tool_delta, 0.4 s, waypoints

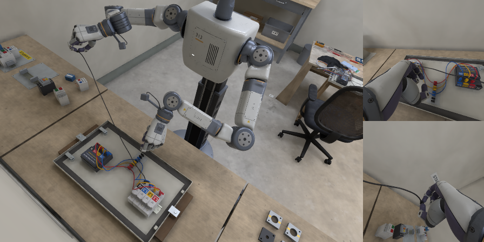R -364 559 799, -61 80 0, -65 -49 -58, 0, tips 18 36 107, 19 55 109, 7 45 63, -10 43 56, -22 41 51. L -56 763 499, -42 91 4, 5 -2 100, 5, tips 17 -32 107, 18 -62 107, 7 -43 74, -9 -40 66, -22 -39 60. Base. Camera 942, 11 76 64, 99 -14 0

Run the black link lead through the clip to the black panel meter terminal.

R499501501t504524482i505477481m500500500r500500500l500500500 L557493530464487541501t500500500i500500500m500500500r500500500l500500500 B500500500
